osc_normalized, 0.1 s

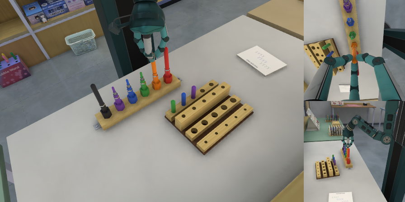R 324 -150 171, 0 0 -100, -74 67 0, 11, tips 0 -14 152, 12 7 151, -12 7 152. Camera 746 -411 546, -56 31 -77, 59 80 -11

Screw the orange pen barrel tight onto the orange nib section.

[0.000, 0.000, 0.000, 0.000, 0.001, -0.277, 1.00, 0.000, 0.025, -0.012, -0.028, -0.017, -0.018, 0.031, -0.017, -0.018]
